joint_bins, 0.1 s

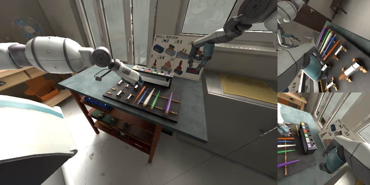R joints 131 16 -75 85 91 -69 4, 771 189 186, -1 0 -100, 41 91 0, 13, tips 22 34 153, 23 81 155, 8 55 93. L joints 106 105 -72 134 99 -35 -52, 559 417 44, 50 15 -85, -38 92 -6, 15, tips 21 -33 153, 23 -83 154, 9 -55 93. Torso joints 270. Camera 240 61 388, 53 55 -64, 72 -69 0

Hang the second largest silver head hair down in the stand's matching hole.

128 128 128 128 128 128 128 28 128 128 128 128 128 128 128 128 128 127 128 127 128 127 129 128 33 128 128 128 128 128 128 128 128 128 128
